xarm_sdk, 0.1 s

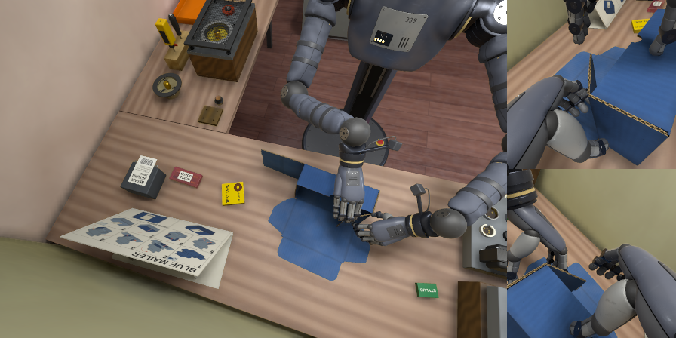R 622 65 178, 18 7 -98, 91 37 19, 79, tips 14 -3 123, 21 92 126, 4 91 125, -12 92 122, -28 92 108. L 616 139 84, -28 -39 -88, -80 60 -1, 52, tips 15 -15 124, 21 -86 125, 4 -79 125, -12 -79 122, -27 -82 110. Base. Camera 885 -24 929, -30 -27 -91, -44 89 -11
right.set_servo_cartesian([621.9, 64.9, 177.7, 168.9, -0.1, 112.1])
right.set_gripper_position(703)
right.move_thumb(14.5, -2.9, 123.3)
right.move_index(21.1, 91.7, 125.6)
right.move_middle(4.0, 91.3, 124.9)
right.move_ring(-12.5, 92.3, 121.7)
right.move_little(-27.7, 92.2, 108.2)
left.set_servo_cartesian([616.1, 139.0, 83.9, -179.3, -28.3, -127.1])
left.set_gripper_position(463)
left.move_thumb(14.8, -14.7, 124.5)
left.move_index(20.8, -85.5, 125.0)
left.move_middle(3.9, -78.5, 125.4)
left.move_ring(-12.3, -79.2, 121.6)
left.move_little(-27.2, -81.5, 109.6)
base.move(0.0, 0.0, 0.0)

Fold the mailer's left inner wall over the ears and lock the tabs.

right.set_servo_cartesian([622.4, 65.9, 165.3, 168.1, -0.1, 111.8])
right.set_gripper_position(671)
right.move_thumb(21.4, 1.5, 124.4)
right.move_index(21.1, 91.9, 125.6)
right.move_middle(4.1, 91.4, 124.9)
right.move_ring(-12.4, 92.4, 121.7)
right.move_little(-27.3, 92.7, 108.0)
left.set_servo_cartesian([611.9, 135.4, 75.5, -178.4, -30.0, -137.1])
left.set_gripper_position(487)
left.move_thumb(15.0, -14.2, 124.5)
left.move_index(21.7, -85.7, 125.1)
left.move_middle(3.9, -80.2, 125.4)
left.move_ring(-12.3, -80.9, 121.6)
left.move_little(-27.2, -82.5, 109.6)
